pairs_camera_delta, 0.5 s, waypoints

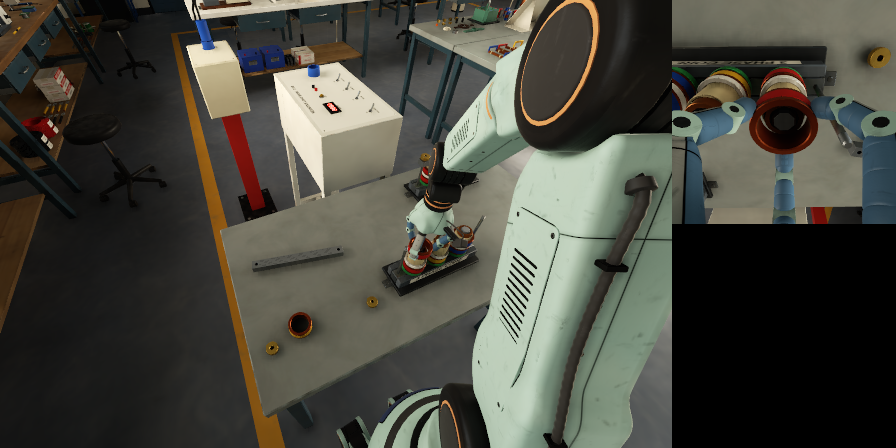R 214 54 701, -1 66 75, -99 -8 6, 52, tips 0 -35 146, 30 16 146, -29 17 146. Base. Camera 709, 0 -65 -76

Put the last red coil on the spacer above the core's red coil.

position x=+0 y=+22 z=+25 rotation rx=+0.7 ry=-0.3 rz=-0.5 grip=-15 thumb thumb_x=+0 thumb_y=+11 thumb_z=-3 index index_x=-14 index_y=-9 index_z=-5 middle middle_x=+13 middle_y=-8 middle_z=-5 | base forward=+0 left=+0 turn_left=+0.0
